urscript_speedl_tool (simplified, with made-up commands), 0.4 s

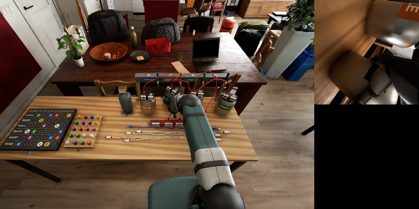R 124 864 797, 52 45 72, -85 19 50, 96, tips 15 -27 115, 22 120 116, 4 120 117. Base. Camera 949, 0 76 65, 100 0 0

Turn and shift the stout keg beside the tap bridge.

speedl(in_tool([0.000, 0.000, 0.000, 0.00, 0.00, 0.00]), a=5)
rq_move(0)
set_thumb([0.000, 0.012, 0.004])
set_index([-0.002, -0.026, 0.011])
set_middle([0.000, -0.013, 0.002])
set_base([0.000, 0.000, 0.000])
